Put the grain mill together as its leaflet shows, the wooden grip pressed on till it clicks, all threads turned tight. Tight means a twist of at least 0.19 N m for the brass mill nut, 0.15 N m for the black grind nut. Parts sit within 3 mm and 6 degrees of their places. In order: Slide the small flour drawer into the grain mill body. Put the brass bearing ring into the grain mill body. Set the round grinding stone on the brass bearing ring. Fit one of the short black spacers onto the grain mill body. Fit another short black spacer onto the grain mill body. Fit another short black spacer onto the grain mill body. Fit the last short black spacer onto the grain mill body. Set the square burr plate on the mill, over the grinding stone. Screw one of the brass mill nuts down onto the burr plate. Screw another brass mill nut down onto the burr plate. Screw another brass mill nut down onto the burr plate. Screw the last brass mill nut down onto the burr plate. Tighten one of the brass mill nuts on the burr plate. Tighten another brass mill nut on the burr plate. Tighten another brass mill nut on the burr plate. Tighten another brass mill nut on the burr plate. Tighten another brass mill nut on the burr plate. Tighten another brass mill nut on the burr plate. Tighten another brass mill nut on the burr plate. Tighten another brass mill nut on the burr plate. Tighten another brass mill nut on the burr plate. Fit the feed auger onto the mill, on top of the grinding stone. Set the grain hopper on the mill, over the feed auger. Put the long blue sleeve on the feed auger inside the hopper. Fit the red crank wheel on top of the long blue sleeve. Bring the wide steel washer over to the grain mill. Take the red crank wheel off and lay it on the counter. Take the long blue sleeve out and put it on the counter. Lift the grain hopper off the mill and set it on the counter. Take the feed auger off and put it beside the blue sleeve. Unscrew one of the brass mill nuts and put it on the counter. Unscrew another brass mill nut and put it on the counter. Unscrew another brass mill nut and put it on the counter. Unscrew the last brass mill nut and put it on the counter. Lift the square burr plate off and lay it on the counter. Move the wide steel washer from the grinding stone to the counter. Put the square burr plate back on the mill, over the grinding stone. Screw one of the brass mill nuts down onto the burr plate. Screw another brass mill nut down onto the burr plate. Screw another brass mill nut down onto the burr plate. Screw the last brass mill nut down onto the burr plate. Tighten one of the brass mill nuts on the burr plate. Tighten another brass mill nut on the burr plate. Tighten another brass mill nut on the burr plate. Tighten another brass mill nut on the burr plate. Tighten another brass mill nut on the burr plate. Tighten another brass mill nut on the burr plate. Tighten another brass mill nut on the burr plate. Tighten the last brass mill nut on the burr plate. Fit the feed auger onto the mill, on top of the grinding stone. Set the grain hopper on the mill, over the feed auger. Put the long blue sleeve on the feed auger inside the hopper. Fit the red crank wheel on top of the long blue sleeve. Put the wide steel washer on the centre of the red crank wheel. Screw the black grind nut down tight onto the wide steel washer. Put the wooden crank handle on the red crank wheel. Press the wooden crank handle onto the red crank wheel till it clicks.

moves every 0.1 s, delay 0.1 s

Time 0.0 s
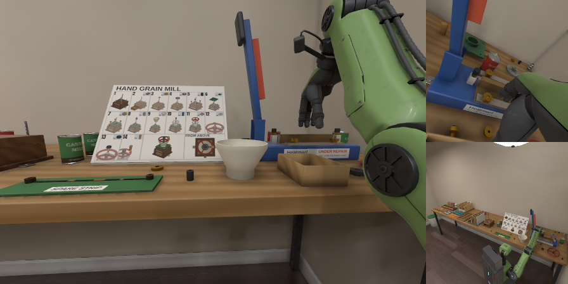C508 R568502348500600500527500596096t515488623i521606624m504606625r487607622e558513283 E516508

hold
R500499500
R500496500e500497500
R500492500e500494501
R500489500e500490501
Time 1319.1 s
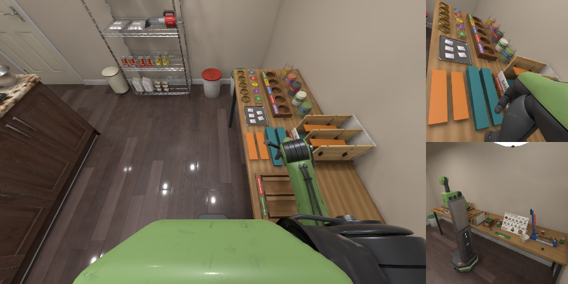C558 R579646325499600500562500579020t515523624i515571626m506544574r490540566e583627239 E500558

hold
B496500496
B488500488
R500499498 B479500478
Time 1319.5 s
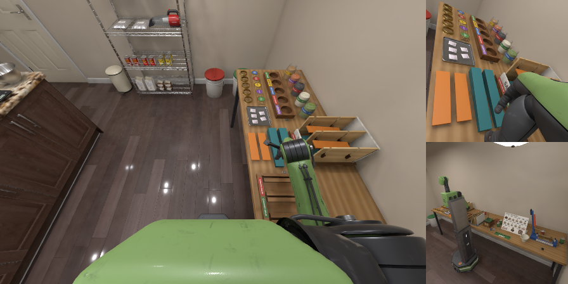C558 R579646325499600500562501579020t515523624i515571626m506544574r490540566e583627240 E500558

B470501469
R501498495 B463501461
B455502454
B449503448
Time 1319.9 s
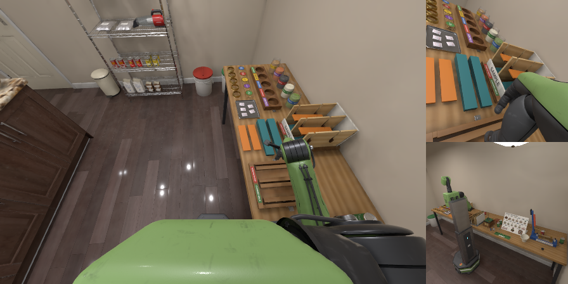C558 R579646325499600500562500579020t515523624i515571626m506544574r490540566e583627243 E500558

R500500499500501500500 B443503441
B438504438
B433504433
B430504430
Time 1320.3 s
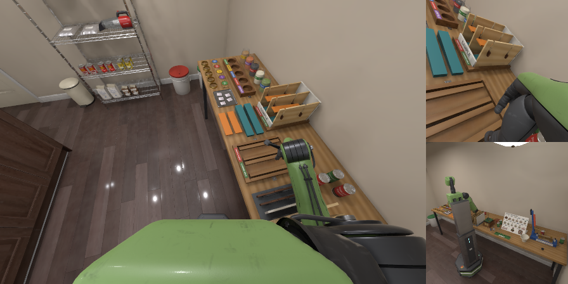C558 R579647325499600500562501578020t515523624i515571626m506544574r490540566e583627239 E500558

B428505429
B427505426
B427505427
B429505428
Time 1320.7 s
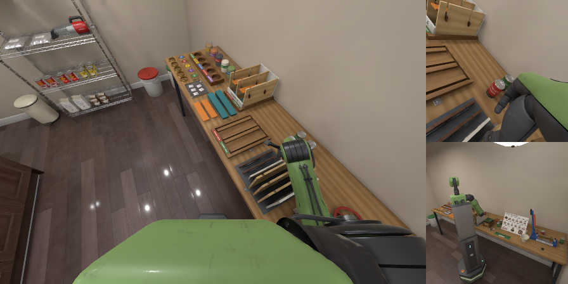C558 R579647325499600500562501578020t515523624i515571626m506544574r490540566e582627246 E500558

R499499500 B431505430
B434505434
B438504439
B443504444
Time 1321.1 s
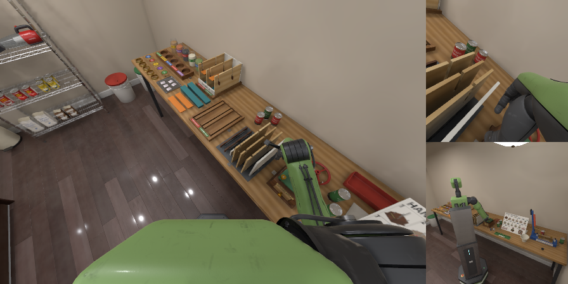C558 R579646325499600500562501578020t515523624i515571626m506544574r490540566e582627245 E500558

B449503450
R499500502 B455503456
B463502464
B471502473
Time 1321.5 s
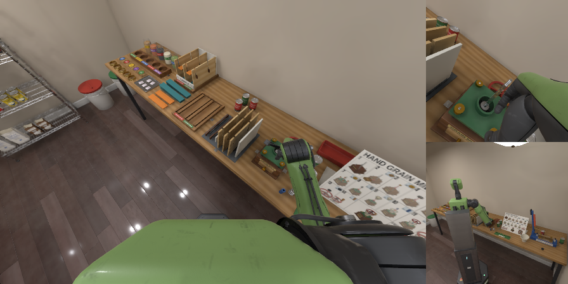C558 R579646325499600500562500578020t515523624i515571626m506544574r490540566e583627244 E500558

R499501503 B480501482
R499501503 B489501490
R499501503500499500500
R499501503
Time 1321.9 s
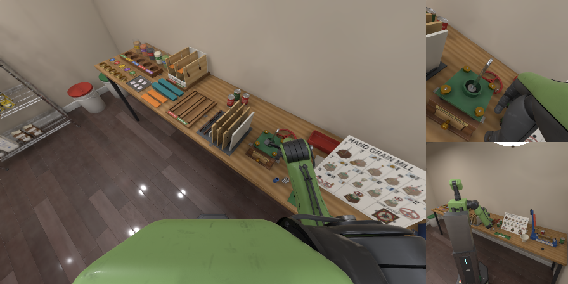C558 R579646325499600500562500578020t515523624i515571626m506544574r490540566e583627240 E500558

hold
hold
hold
hold
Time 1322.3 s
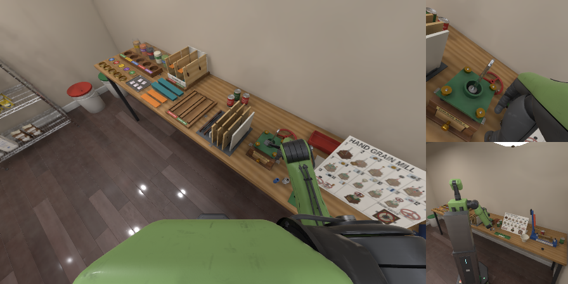C558 R579646325499600500562500579020t515523624i515571626m506544574r490540566e583627239 E500558

hold
hold
R504510510500499500500
R508520519500498500500
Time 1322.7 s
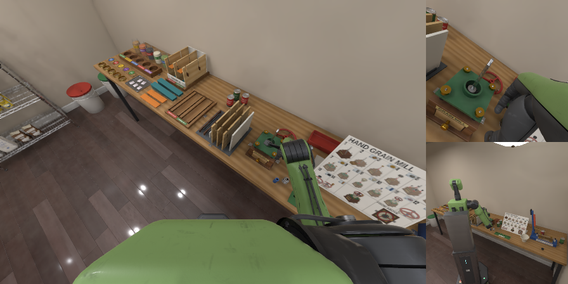C558 R579647325499600500562500579020t515523624i515571626m506544574r490540566e583627239 E500558

R511527523500498500500
R512528523500498500500
R510525520500498500500
R508519515501498500500
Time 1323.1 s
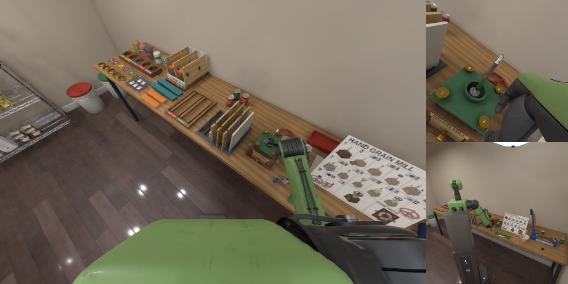C558 R583658335499600500559501580020t515523624i515571626m506544574r490540566e581628243 E500558

R505511507
hold
R500500499500500500500
R500499500
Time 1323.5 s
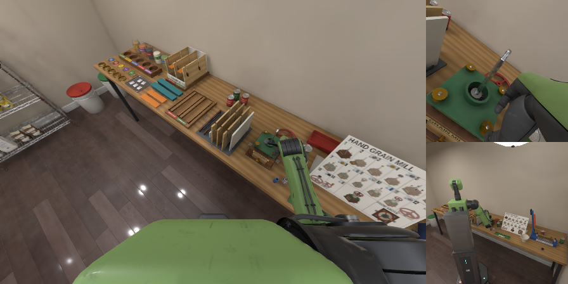C558 R585662338500600500558500581020t515523624i515571626m506544574r490540566e580628245 E500558

R500501500
R500509500500498500500
R500517500500497500500
R500518499500497500500
R500514499500498500500
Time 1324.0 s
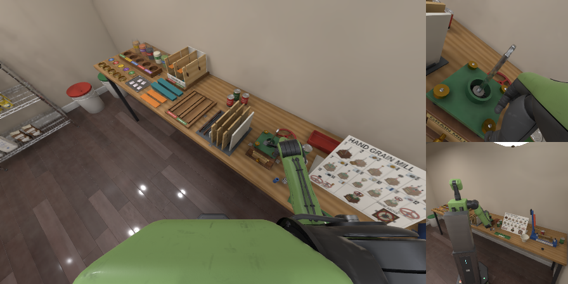C558 R585665338500600500556500583020t515523624i515571626m506544574r490540566e580628244 E500558

R500507500
R500503500500499500500
hold
hold
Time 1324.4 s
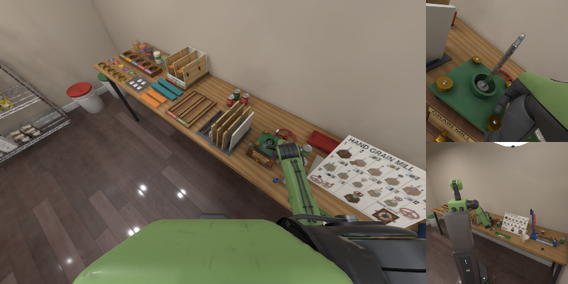C558 R585669338500600500555500584020t515523624i515571626m506544574r490540566e579629243 E500558

hold
hold
R500499500
R501499500
hold
R500500500500500500500
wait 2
Rt500505500i500494500
hold
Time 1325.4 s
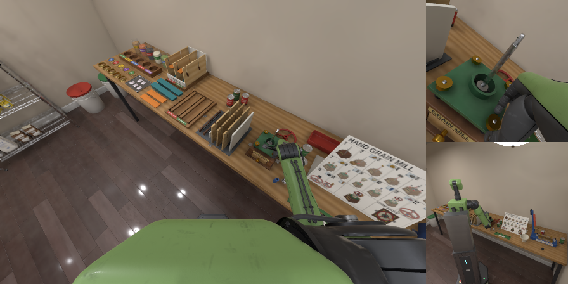C558 R585669338500600500554500584020t515523624i515571626m506544574r490540566e579629243 E500558

Rt500505500i500494500
Rt500504500i500493500
Rt500504500i500494500
Rt500501500i500497499
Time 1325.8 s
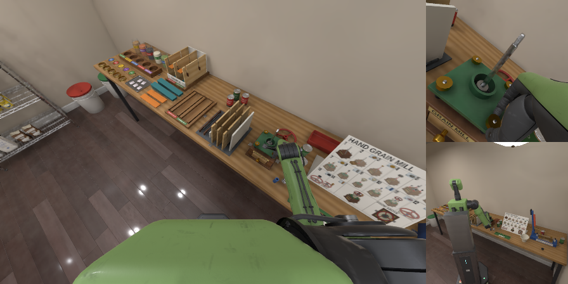C558 R585669338500600500554500584011t515528624i515564626m506544574r490540566e579629243 E500558

Rt500507498i501492497m500500499r500500499
Rt501513496i502486495m500500497r500500497
Rt502518495i503482494
Rt502517495m500500497r500500497
Rt502517495m500500497r500500497
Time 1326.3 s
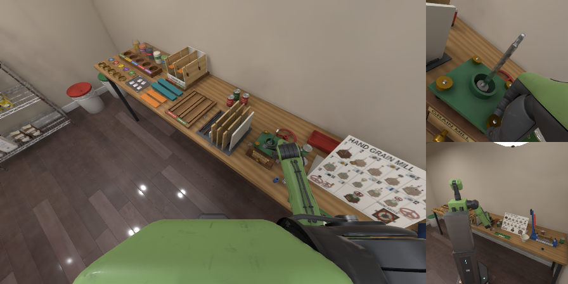C558 R585669338500600500554500584009t515529624i515562625m506544572r490540563e579629243 E500558

Rm500500497
Rm500500497r500500497
hold
Rm500500497r500501497
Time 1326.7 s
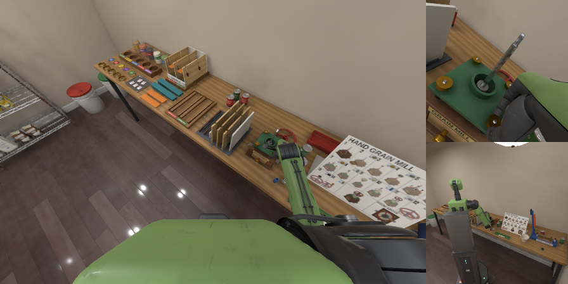C558 R585669338500600500554500584009t515529624i515562625m506544568r490540559e579629243 E500558

hold
hold
Rm500500497r500501499
hold
hold
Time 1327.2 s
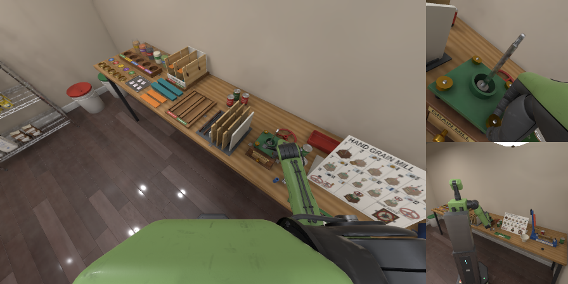C558 R585669338500600500554500584009t515529624i515562625m507544565r490541557e579629243 E500558

Rm500501499r499501499
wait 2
Rt501509497i502491497m500499501r501499501
Rt500496500i500504500m500499503r501499503
Rt498495500i501505500m500499503
Rt493497500i506503500m500500503r500500503
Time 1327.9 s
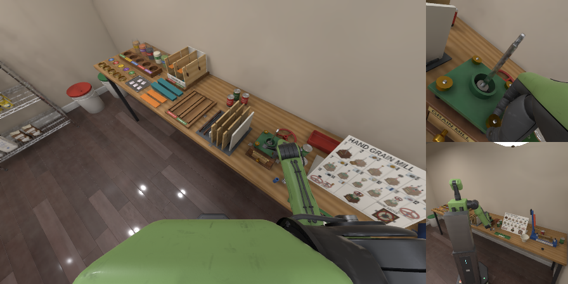C558 R585669338500600500554500584010t515528624i516563625m507544564r490542557e579629243 E500558

Rt488502500i511498500m500500502
Rt487506500i513494500m500500502r500499502
Rt491508500i508492500
Rt500510500i501490499m500500502
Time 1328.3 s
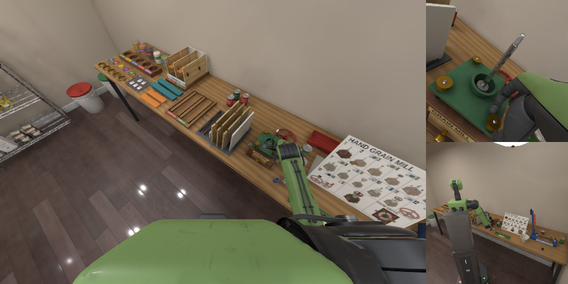C558 R585669338500600500554500584011t503528624i527564626m507544567r490542560e579629243 E500558

Rt509515499i494485496r500500501
Rt514516497i492483494
Rt515510499i493487495
Rt515510498r500500501
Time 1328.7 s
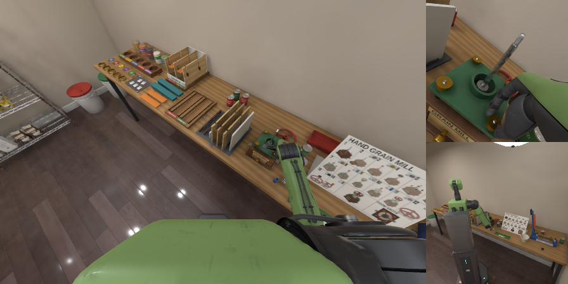C558 R585669338500600500554500584000t503535624i528556626m507544569r490541562e579629243 E500558

Rt515511497i493487494
Rt515512496i493486493m500500501
Rt516513496
Rt517514495i494486493
Rt517515495
